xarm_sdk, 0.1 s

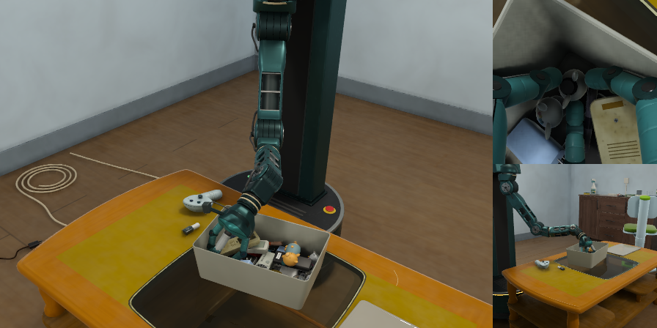R 622 230 45, 45 -23 -86, -88 -29 -38, 28, tips 0 -23 151, 17 10 151, -21 12 151. Camera 1376 888 905, -69 -52 -50, -61 79 2
arm.set_servo_cartesian([622.4, 230.5, 45.3, -156.4, -19.4, -79.9])
arm.set_gripper_position(162)
arm.move_thumb(0.0, -22.5, 151.3)
arm.move_index(17.3, 10.0, 151.2)
arm.move_middle(-21.3, 12.3, 151.5)

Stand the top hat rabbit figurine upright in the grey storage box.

arm.set_servo_cartesian([621.0, 230.5, 67.2, -156.5, -19.4, -79.8])
arm.set_gripper_position(178)
arm.move_thumb(0.0, -22.5, 151.9)
arm.move_index(21.0, 12.2, 151.9)
arm.move_middle(-21.2, 12.1, 151.8)
